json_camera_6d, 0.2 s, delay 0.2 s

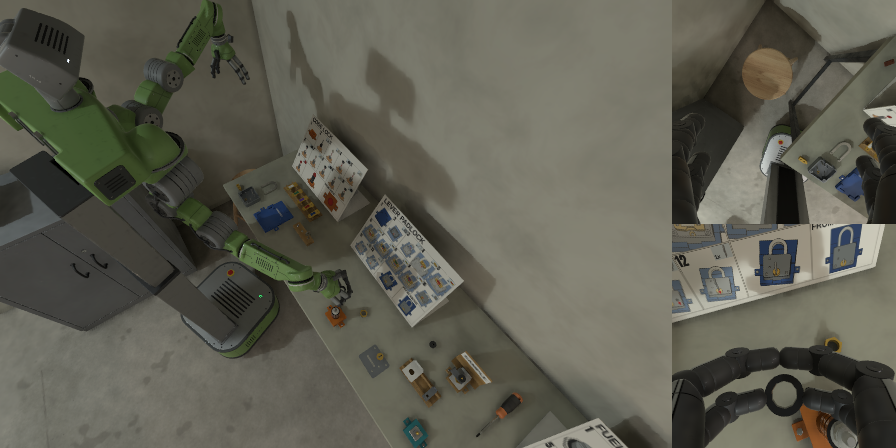R 38 237 1151, 58 28 76, 28 81 -52, 0, tips 18 -9 130, 18 4 130, -18 22 131, -18 -22 130. L -469 -657 1387, 0 53 85, 95 26 -17, 126, tips 18 74 147, 18 -74 147, -18 -74 147, -18 74 147. Base. Camera 1213, -1 -54 -84
{"right": {"position": [0.038, 0.237, 1.151], "rotation": [0.761, -0.517, -0.393, 0.283, 0.808, -0.516], "gripper": 0.000, "thumb": [0.018, -0.009, 0.130], "index": [0.018, 0.004, 0.130], "middle": [-0.018, 0.022, 0.131], "ring": [-0.018, -0.022, 0.130]}, "left": {"position": [-0.469, -0.657, 1.387], "rotation": [0.312, -0.803, 0.507, 0.950, 0.262, -0.170], "gripper": 0.126, "thumb": [0.018, 0.074, 0.147], "index": [0.018, -0.074, 0.147], "middle": [-0.018, -0.074, 0.147], "ring": [-0.018, 0.074, 0.147]}, "base": [0.000, 0.000, 0.000]}

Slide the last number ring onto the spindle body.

{"right": {"position": [0.052, 0.255, 1.127], "rotation": [0.789, -0.314, -0.529, -0.025, 0.843, -0.538], "gripper": 0.000, "thumb": [0.018, -0.007, 0.130], "index": [0.018, 0.002, 0.128], "middle": [-0.018, 0.019, 0.130], "ring": [-0.018, -0.019, 0.130]}, "left": {"position": [-0.469, -0.657, 1.387], "rotation": [0.312, -0.803, 0.507, 0.950, 0.262, -0.171], "gripper": 0.126, "thumb": [0.018, 0.074, 0.147], "index": [0.018, -0.074, 0.147], "middle": [-0.018, -0.074, 0.147], "ring": [-0.018, 0.074, 0.147]}, "base": [0.000, 0.000, 0.000]}
